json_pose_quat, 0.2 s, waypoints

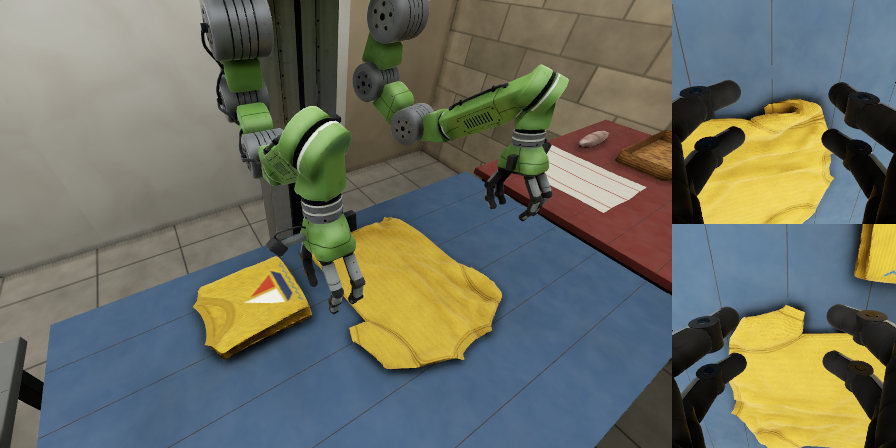R 494 -223 180, 20 0 -98, -98 1 -20, 58, tips 19 -37 147, 18 37 147, -18 37 147, -18 -37 147. L 504 265 176, 24 0 -97, 97 -1 24, 58, tips 19 37 147, 18 -37 147, -18 -37 147, -18 37 147. Base. Camera 762 -388 612, -63 40 -67, 51 86 2
{"right": {"position": [0.494, -0.223, 0.180], "rotation": [0.072, -0.701, 0.706, -0.071], "gripper": 0.058, "thumb": [0.019, -0.037, 0.147], "index": [0.018, 0.037, 0.147], "middle": [-0.018, 0.037, 0.147], "ring": [-0.018, -0.037, 0.147]}, "left": {"position": [0.504, 0.265, 0.176], "rotation": [0.084, 0.704, 0.700, 0.084], "gripper": 0.058, "thumb": [0.019, 0.037, 0.147], "index": [0.018, -0.037, 0.147], "middle": [-0.018, -0.037, 0.147], "ring": [-0.018, 0.037, 0.147]}, "base": [0.000, 0.000, 0.000]}

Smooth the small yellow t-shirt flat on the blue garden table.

{"right": {"position": [0.522, -0.235, 0.189], "rotation": [0.073, -0.701, 0.706, -0.073], "gripper": 0.060, "index": [0.018, 0.038, 0.147], "middle": [-0.018, 0.038, 0.147], "ring": [-0.018, -0.038, 0.147]}, "left": {"position": [0.535, 0.285, 0.189], "rotation": [0.085, 0.703, 0.700, 0.087], "gripper": 0.060, "thumb": [0.019, 0.038, 0.147], "index": [0.018, -0.038, 0.147], "ring": [-0.018, 0.038, 0.147]}}
